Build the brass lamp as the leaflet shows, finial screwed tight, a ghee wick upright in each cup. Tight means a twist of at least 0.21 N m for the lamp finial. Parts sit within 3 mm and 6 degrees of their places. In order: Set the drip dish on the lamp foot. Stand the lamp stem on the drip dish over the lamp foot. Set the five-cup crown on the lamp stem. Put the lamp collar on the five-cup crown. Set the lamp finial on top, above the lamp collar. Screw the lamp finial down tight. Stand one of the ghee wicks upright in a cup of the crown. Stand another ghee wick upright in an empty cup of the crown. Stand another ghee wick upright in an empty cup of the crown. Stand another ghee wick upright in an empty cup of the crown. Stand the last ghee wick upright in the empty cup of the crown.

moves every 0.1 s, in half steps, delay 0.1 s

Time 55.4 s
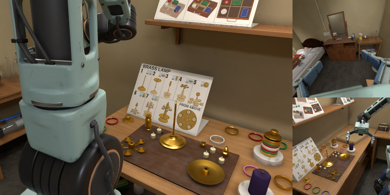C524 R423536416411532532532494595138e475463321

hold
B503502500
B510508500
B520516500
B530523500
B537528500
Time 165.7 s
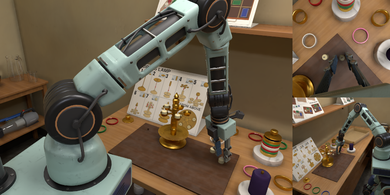C524 R580643437525596514550500413032e531504387

hold
hold
R500500500500500500479
R500502500
hold
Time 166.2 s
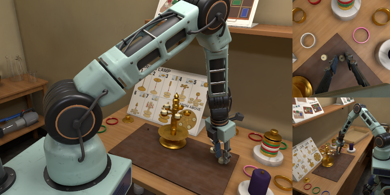C524 R580645437525596514550500413027e531505388

hold
hold
hold
hold
hold
R498484499
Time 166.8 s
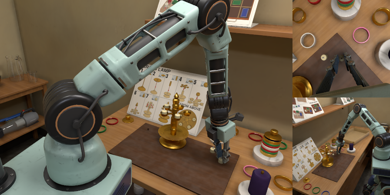C524 R580645437525596514550500413021e531505388

R497466503500502500500
R488444511500506500500
R479430520500510500500
R466422533499516502500
R454420544497520501500
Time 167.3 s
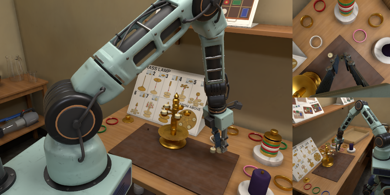C524 R577632440526596513545500411021e526498386

R447420552497524501500
R444424553499526502500
R444428553499526502500
R444430555500526500500
R439432558500526500500
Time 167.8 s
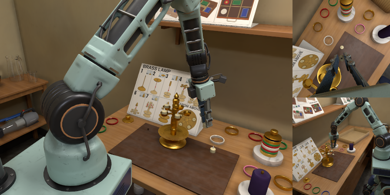C524 R564613453527596507526500403021e512487390

R439442558500528500500
R444462553498526499500
R453486546499522497500
R472510528501512498500
R490522511
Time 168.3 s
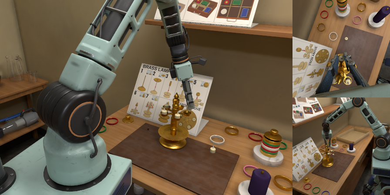C524 R547600468530596500501499400021e501485399

R500518500
hold
hold
hold
hold
R499502502500502500500
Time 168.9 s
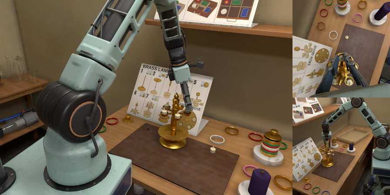C524 R547603468529596500500500400021e501486401

R497506501
R497510501
R500510500
R500508500
R500508500
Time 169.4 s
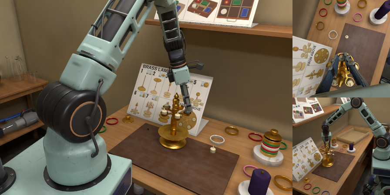C524 R547605469530596500499500400021e502487402

R500506500
R500504500500500500511
hold
hold
hold
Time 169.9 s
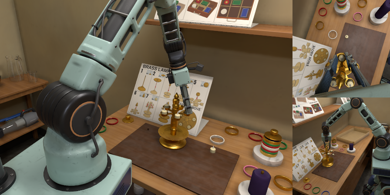C524 R547606469529596500499500400032e502487402

hold
hold
R511488497
R525480494500498500500
R543484485500490500500
R559498475500482500500
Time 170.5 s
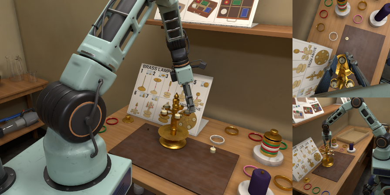C524 R551604468530596500501500400032e503487401

R564524471502474501500
R559548469503468499500
R554562470501466496500
R549568474501466496500
R544576475501466496500
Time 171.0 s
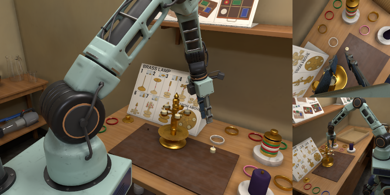C524 R567614460530595509528500404032e512490395

R542582474501468496500
R532578481501476496500
R521568486501484496500
R510548495501492496500
R505532497
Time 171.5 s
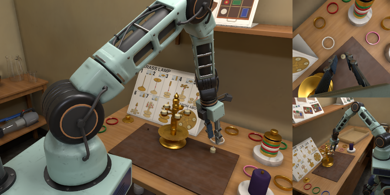C524 R575634454529594516549500413032e524500395

R502518501
R503506499500500500500
R500498500
hold
hold
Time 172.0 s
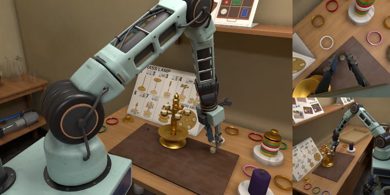C524 R576637454530594517550500413032e524503397

hold
hold
R501516498
R499532497
R499536497
R498528499
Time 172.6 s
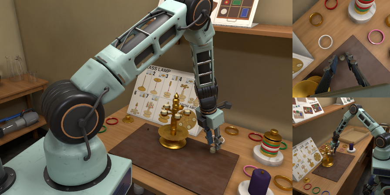C524 R575642454529594516550500413032e525505399

R500516500
hold
hold
R500498500500500500479
hold
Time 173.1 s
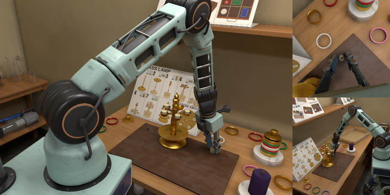C524 R575645454530594516550500413032e525507401

R500500500
hold
hold
hold
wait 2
R500486500
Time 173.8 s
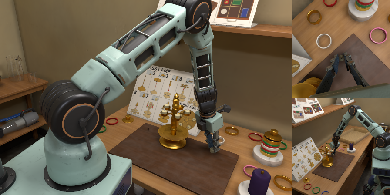C524 R575645454530594516550500413021e525507401

R499468502
R496450511500498500500
R491438520500496500500
R485430537500492500500
R480426554499488502500
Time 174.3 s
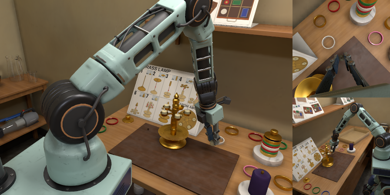C524 R574635456530594517551500414021e523501397

R474430565499486502500
R468436565499484502500
R458434562500484500500
R450434555500484500500
R439434545502484501500
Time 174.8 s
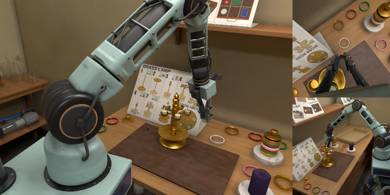C524 R567616473527594520562499421021e520496394

R434436533502484501500
R427440524500482500500
R425452517500484500500
R435480512500488500500
R449510508499490502500
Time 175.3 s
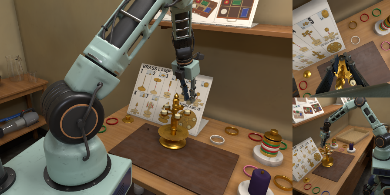C524 R548599481524594525573500432021e511487392

R473526506499494502500
R491526503
R498516499
hold
hold
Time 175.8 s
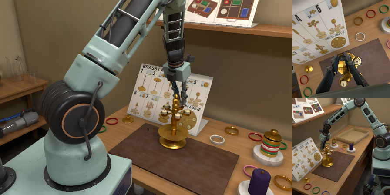C524 R541603483522594526576500435021e510487394

hold
hold
R504502501
R506506502
R504510501
R500510500
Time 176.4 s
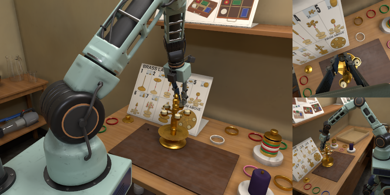C524 R542604483522594526576500435021e511488394

R498508499
R500508500
R500506500
R500504500500500500511
R500502500
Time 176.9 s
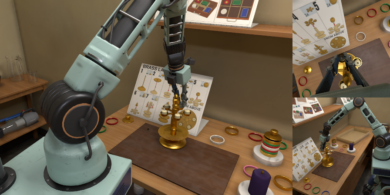C524 R541606483522594526576500435021e511488395

hold
hold
hold
hold
R497486497
R496466494
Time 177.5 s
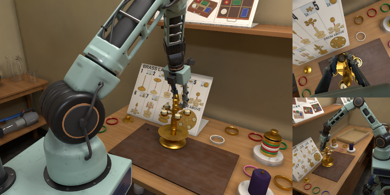C524 R541606483522594526576500435032e511489395

R491446489
R488430485
R484414480
R477408475500502500500
R470408469500504500500
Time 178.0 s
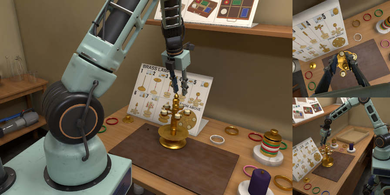C524 R539590480522594526576500435032e506481387

R464414463498506499505
R453430451497512501500
R445450444499516502508
R444474441499516502500
R448492447497514501500
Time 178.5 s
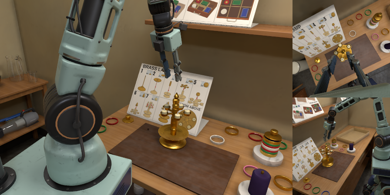C524 R526569467525594524569500428041e488469373

R465508465497512501500
R481514481
R492510491
R499504497500502500500
hold
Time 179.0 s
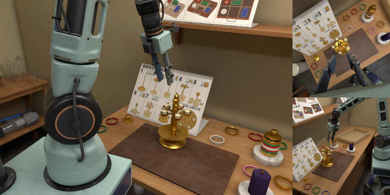C524 R519570460526594522564500423041e478465369

R500500500
hold
hold
hold
hold
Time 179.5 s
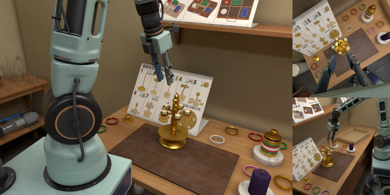C524 R519570460526594522564500423041e478465369

hold
hold
hold
hold
hold
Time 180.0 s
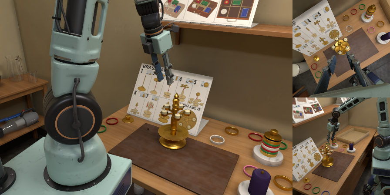C524 R519570460526594522564500423041e478465369

done
